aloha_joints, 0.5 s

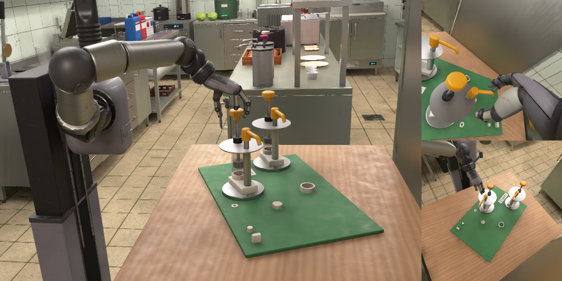R joints 154 51 53 125 92 63 -101, 450 -92 258, 8 17 -98, 99 -10 6, 52, tips 13 7 105, 20 72 105, 5 72 106, -8 34 55. Torso joints 770. Base. Camera 598 -1201 583, -17 93 -34, 98 17 -5
[2.690, 0.896, 0.922, 2.184, 1.614, 1.094, -1.763, 0.64, 0.013, 0.007, 0.105, 0.020, 0.072, 0.105, 0.005, 0.072, 0.106, -0.008, 0.034, 0.055, 0.770, 0.000, 0.000, 0.000]

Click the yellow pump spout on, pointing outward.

[2.664, 1.031, 1.033, 2.267, 1.567, 1.245, -1.549, 0.68, 0.013, 0.005, 0.105, 0.020, 0.073, 0.105, 0.005, 0.072, 0.106, -0.008, 0.034, 0.055, 0.771, 0.000, 0.000, 0.000]
